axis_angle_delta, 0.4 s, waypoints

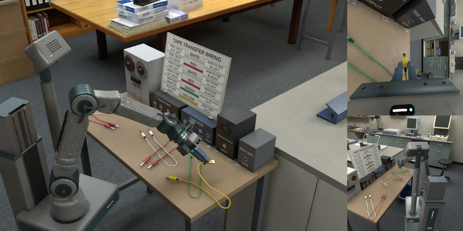R 563 284 84, 79 1 -61, 60 -20 77, 13. Base. Camera 976 -922 1086, -36 77 -53, 91 41 -1

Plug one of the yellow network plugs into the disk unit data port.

position: 6.3 2.1 0.2; rotation: -0.50 -0.86 0.04 25.9; gripper: 0.0
base: 0.0 0.0 0.0
